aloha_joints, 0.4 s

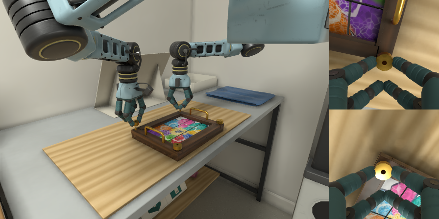R joints 47 34 -73 103 -126 89 37, 409 -104 72, 0 0 -100, -89 -46 0, 18, tips 19 -18 130, 19 16 130, -19 6 127, -19 -5 127. L joints 59 37 -85 98 -117 80 166, 436 124 73, 0 0 -100, -22 98 0, 18, tips 19 17 131, 19 -17 131, -19 -7 127, -19 6 127. Torso joints 788. Base. Camera -76 490 332, 65 -68 -34, -72 -69 -1
[1.034, 0.639, -1.484, 1.717, -2.038, 1.402, 2.889, 0.16, 0.019, 0.017, 0.131, 0.019, -0.017, 0.131, -0.019, -0.007, 0.127, -0.019, 0.006, 0.127, 0.816, 0.590, -1.273, 1.796, -2.202, 1.554, 0.642, 0.16, 0.019, -0.018, 0.130, 0.019, 0.016, 0.130, -0.019, 0.006, 0.127, -0.019, -0.005, 0.127, 0.788, 0.000, 0.000, 0.000]

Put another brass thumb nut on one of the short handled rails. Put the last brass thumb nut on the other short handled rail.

[1.021, 0.633, -1.491, 1.702, -2.050, 1.386, 2.886, 0.02, 0.019, 0.008, 0.128, 0.019, -0.001, 0.125, -0.019, -0.004, 0.125, -0.019, 0.002, 0.125, 0.806, 0.586, -1.281, 1.780, -2.214, 1.535, 0.636, 0.03, 0.019, -0.004, 0.125, 0.019, -0.006, 0.121, -0.019, -0.004, 0.121, -0.019, 0.005, 0.121, 0.788, 0.000, 0.000, 0.000]
